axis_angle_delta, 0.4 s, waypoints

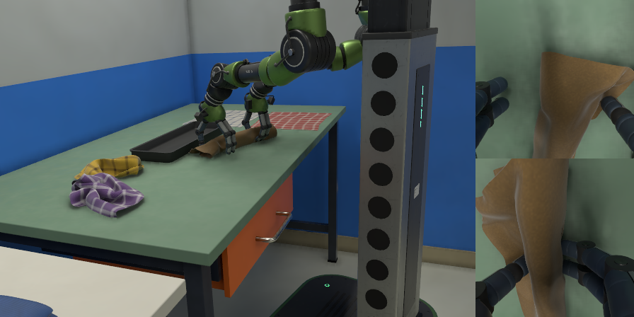R 378 -51 821, 0 0 -100, -99 14 0, 22, tips 0 -27 144, 12 12 146, -12 12 146. L 407 143 824, -6 0 -100, 100 0 -6, 97, tips 0 58 145, 12 -56 147, -12 -56 146. Base. Camera -498 1246 1204, 57 -77 -28, -81 -58 -5

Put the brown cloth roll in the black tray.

right position: -0.1 0.0 -0.2; rotation: 0.15 0.98 0.09 0.3; gripper: 0.7; thumb: 0.0 0.7 -0.1; index: 0.0 -0.5 -0.1; middle: 0.0 -0.4 -0.1
left position: 0.0 0.0 1.3; rotation: 0.29 0.96 0.02 0.1; gripper: 6.0; thumb: 0.0 -2.0 0.0; index: 0.0 1.9 0.0; middle: 0.0 1.9 0.0
